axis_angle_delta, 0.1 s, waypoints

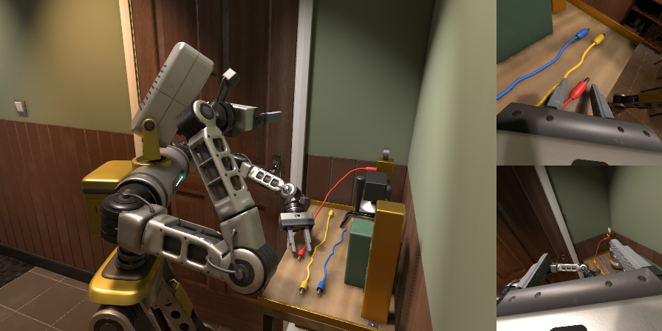R 324 -47 488, 52 85 -7, 85 -52 -4, 110. L 473 88 24, 13 -79 -60, -99 -16 0, 40. Base. Camera 347 -840 621, -5 95 -32, 100 5 0

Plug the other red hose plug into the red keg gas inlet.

left position: 0.0 -0.2 -0.5; rotation: 0.30 -0.94 0.18 0.5
base: 0.0 0.0 0.0
